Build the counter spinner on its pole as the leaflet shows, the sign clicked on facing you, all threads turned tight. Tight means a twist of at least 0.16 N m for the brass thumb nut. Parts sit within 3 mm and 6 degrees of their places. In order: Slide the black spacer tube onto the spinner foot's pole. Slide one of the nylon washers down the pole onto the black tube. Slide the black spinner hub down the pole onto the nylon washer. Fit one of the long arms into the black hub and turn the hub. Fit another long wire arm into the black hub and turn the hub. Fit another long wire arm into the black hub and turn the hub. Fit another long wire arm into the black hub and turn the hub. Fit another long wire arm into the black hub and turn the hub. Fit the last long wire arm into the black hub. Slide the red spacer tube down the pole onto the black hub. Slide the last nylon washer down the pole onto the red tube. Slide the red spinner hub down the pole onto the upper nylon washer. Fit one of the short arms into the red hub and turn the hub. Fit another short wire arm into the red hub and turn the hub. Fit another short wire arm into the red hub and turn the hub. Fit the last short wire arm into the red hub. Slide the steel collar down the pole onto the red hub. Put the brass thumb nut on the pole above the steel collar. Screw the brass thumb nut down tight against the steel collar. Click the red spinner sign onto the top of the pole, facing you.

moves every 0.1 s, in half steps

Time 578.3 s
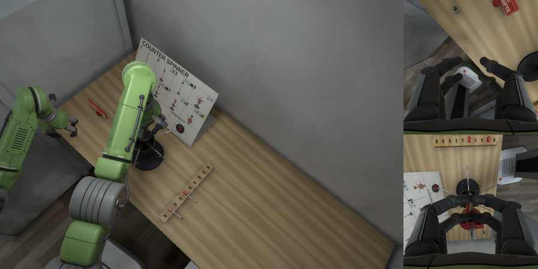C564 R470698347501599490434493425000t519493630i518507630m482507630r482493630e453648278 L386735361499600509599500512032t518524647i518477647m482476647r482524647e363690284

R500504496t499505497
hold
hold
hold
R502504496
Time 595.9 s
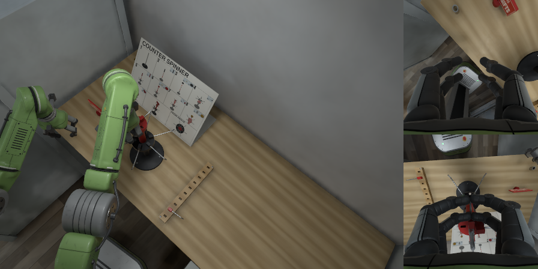C564 R450701345488599496427494568000t517492630i518507630m482507630r482493631e447656273 L385735361499600509599500512032t518524647i518477647m482476647r482524647e363690284

hold
hold
R502500496
hold
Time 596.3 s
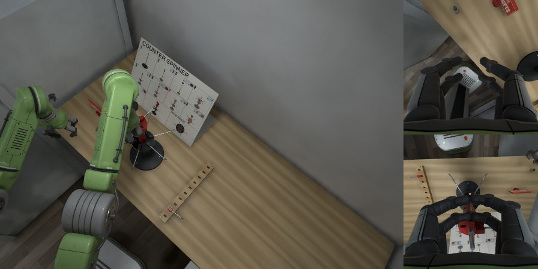C564 R450701345488599495425494566000t517492630i518507630m482507630r482493631e447656273 L386735361499600509599500512032t518524647i518477647m482476647r482524647e363690284

hold
Rt501509493i500485489m500488493r500512492
Rt500503498i500495497m500496498r500504498
Rt500499500i500501500m500501500r500499500
Rt500498500
R502498496t500497500i500503500m500502500r500498500
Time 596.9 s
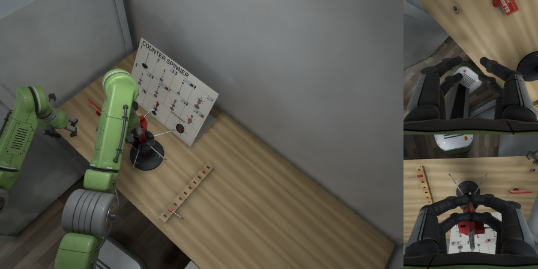C564 R450701345488599495425494566000t517491630i518507630m482508630r482492631e447656273 L386735361499600509599500512032t518524647i518477647m482476647r482524647e363690284

R503490497t500497500i500503500m500503500r500497500
R503478497t500495500i500506500m500506500r500494500
R506470496500498500500t501497500
R508466490500494500500e504464500
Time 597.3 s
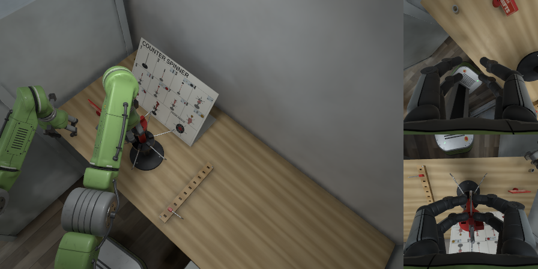C564 R451698345488599495424494565010t517487630i518512630m482512630r482487631e447654273 L386735362499600509599500512032t518524647i518477647m482476647r482524647e363690284

R514468482500490500500e506466490
R523484464503480499500e509486473
R533504445503468497500
R541526430503456497500
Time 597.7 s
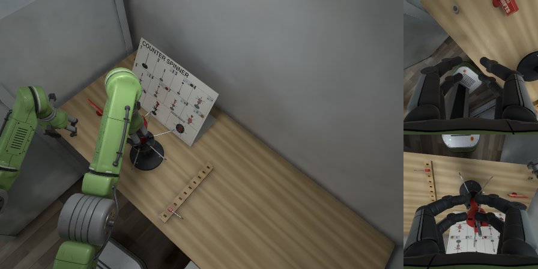C564 R455694339490599495416494553011t518486630i518514630m482514630r482486631e449651267 L385735362499600508599500512032t518524647i518477647m482476647r482524647e363689284

R546544424502450496500
R551558423502448496500
R551564428502448496500
R549570432502448496500
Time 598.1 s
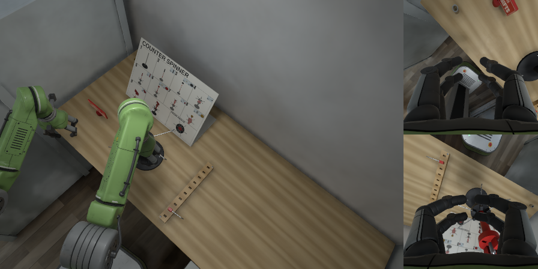C564 R466706324494600495402495519012t518486630i518514630m482514630r482486631e450659253 L386734361499600508599500512032t518524647i518477647m482476647r482524647e363689284

R548574435502448496500
R546580439500450496500
R547582443500452496500
R546584445500452496500
